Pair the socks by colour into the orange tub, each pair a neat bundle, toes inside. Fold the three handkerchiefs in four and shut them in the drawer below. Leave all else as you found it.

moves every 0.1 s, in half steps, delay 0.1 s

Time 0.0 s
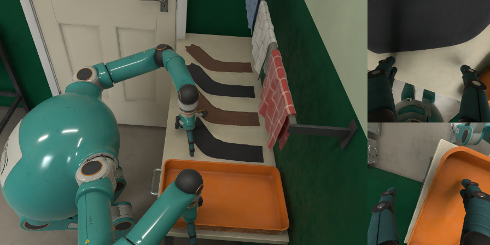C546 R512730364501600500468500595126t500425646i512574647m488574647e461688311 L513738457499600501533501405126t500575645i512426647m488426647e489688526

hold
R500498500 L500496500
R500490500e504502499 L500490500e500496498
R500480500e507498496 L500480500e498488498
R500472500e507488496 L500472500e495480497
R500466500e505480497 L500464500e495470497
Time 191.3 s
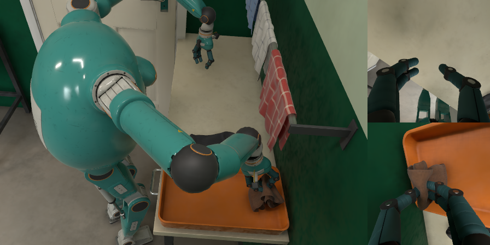C546 R574718390539592496408539509007t500478645i512501645m488501646e512627341 L532717556500600500560500420040t500529646i512472646m488472647e469623576

R481534501
R479532502
R476530504
R475530501
R473528501e504504499
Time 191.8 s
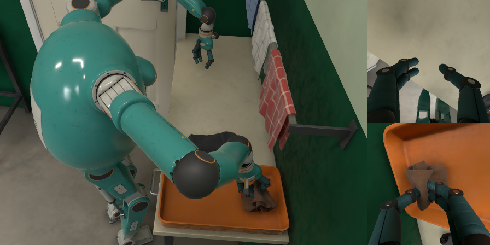C546 R569726390539592496408539509007t500478645i512501645m488501646e512631341 L532717556500600500560500420040t500529646i512472646m488472647e469623576

R470528502
R472524503
R473522501
R475518501
R481512501
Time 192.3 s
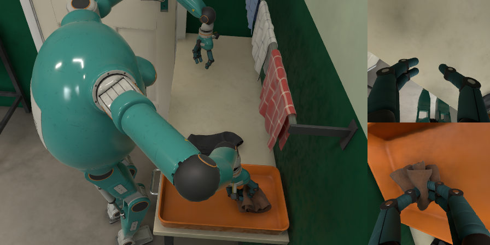C546 R562733391539592496409540509007t500478645i512501645m488501646e513633341 L532717556500600500560500420040t500529646i512472646m488472647e469623576

R485508500
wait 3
R500500500
hold
Rt500522491m500485492
R498500499t500515494i500495496m500494496
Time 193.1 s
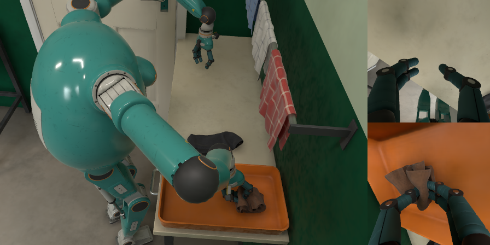C546 R559734391539592496409540509007t500478645i512501645m488501646e512633340 L532717556500600500560500420040t500529646i512472646m488472647e469623576

R496500501t500500499i500516501m500515501
R496500501t500488500i500531501m500531501
R498498499t500484501i500528501m500529500
R498498499t500484501i500521500m500522500
R496498501t500493501i500510500m500510500
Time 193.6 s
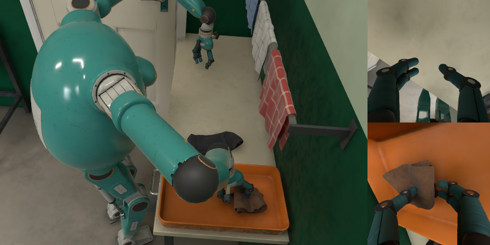C546 R558734391539592496409539509054t500462645i512534647m488534647e512633340 L532717556500600500560500420040t500529646i512472646m488472647e469623576

R496498501t500499500i500504500
R496498501
R496498501
R496498499
R496498499
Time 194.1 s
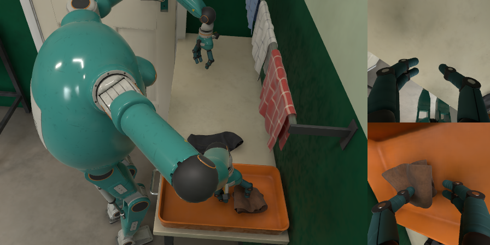C546 R557733391539592496409540509056t500463645i512535647m488536647e512632340 L532717556500600500560500420040t500529646i512472646m488472647e469623576

hold
R498498501
R496498501
R496498501
R496498501
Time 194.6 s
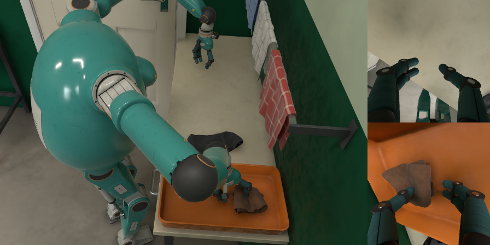C546 R556733391539592496409540509056t500463645i512535647m488536647e512632340 L532717556500600500560500420040t500529646i512472646m488472647e469623576

hold
hold
R496490499
R494478498
R494464500
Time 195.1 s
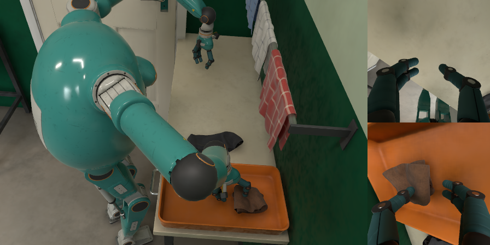C546 R555730391539592496409540509056t500463645i512535647m488536647e511629340 L532717556500600500560500420040t500529646i512472646m488472647e469623576

R491456502501500502500
R493452504501500504500
R492452508501500504500
R493456509501500504500
R493464509500500506500
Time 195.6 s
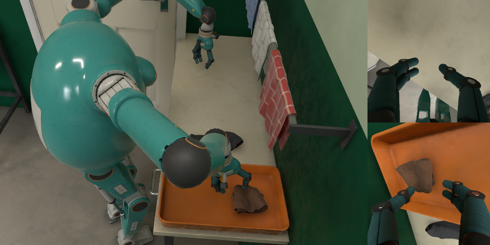C546 R552717393536593496407536509056t500463645i512535647m488536647e506618341 L532717556500600500560500420040t500529646i512472646m488472647e469623576

R496474507
R496482507
R497490503499498502500
hold
hold
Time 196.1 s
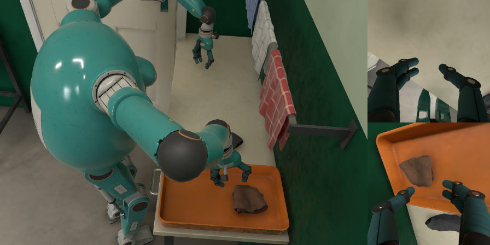C546 R551713394534594497406534508056t500463645i512535647m488536647e505615341 L532717556500600500560500420040t500529646i512472646m488472647e469623576

hold
L500500484500498500500t500495500i500505500m500505500
L499500465500494500500e512488487
L497500443498490499500t500499500i500501500m500501500e518484480
L497500429499486498500t500495498i500503499m500504499
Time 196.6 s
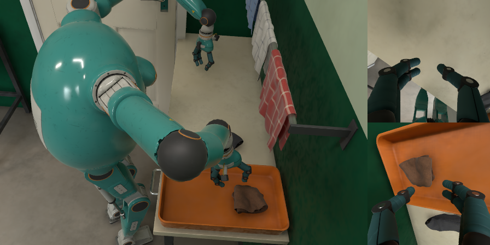C546 R551713394534594497406534508056t500463645i512535647m488536647e505615341 L532717547501600499565499424033t500526646i512475646m488475647e472621574

L497500422499484498500t500499500i500501500m500501500
L495500422499484498500
L492500423499484498500
L492498423496484499500
L492500423496486499500
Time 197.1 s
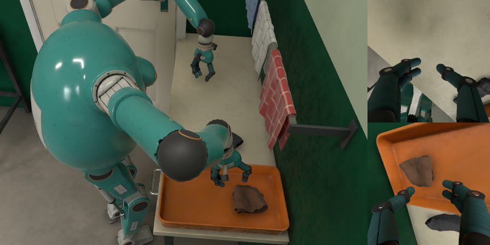C546 R551713394534594497406534508056t500463645i512535647m488536647e505615341 L531717527503600498575497434031t500524646i512476646m488476647e478618566

L492500423499486498500
L492500425499484498500
L490500425499484498500
L490500425497484497500e523486453
L487502426496484499500
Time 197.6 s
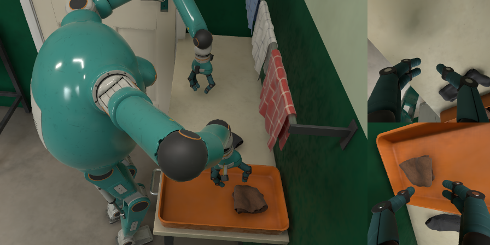C546 R551713394534594497406534508056t500463645i512535647m488536647e505615341 L529717506506600498584493445031t500524646i512477646m488476647e485615554

L487502426498484499500
L486506423498482499500
L487506426499480498500
L485510427499480498500
L483514425498482499500
